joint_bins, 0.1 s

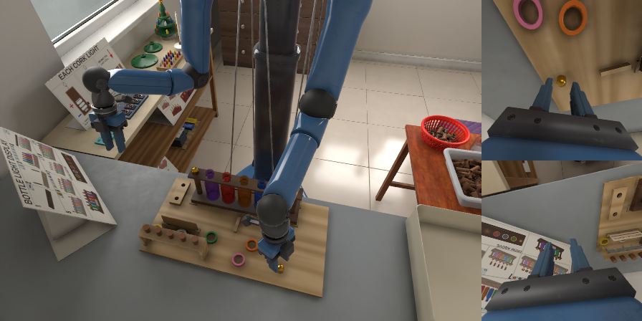R joints 38 1 114 8 -105 -36, 399 -429 197, 21 1 -98, -1 100 0, 33. L joints -12 25 56 -10 -78 74, 582 151 56, 9 15 -98, -87 50 0, 36. Torso joints 774. Base. Camera 936 157 855, -65 -20 -74, -26 96 -3

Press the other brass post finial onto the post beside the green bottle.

128 128 128 128 128 128 90 128 128 128 128 128 128 97 128 128 128 128
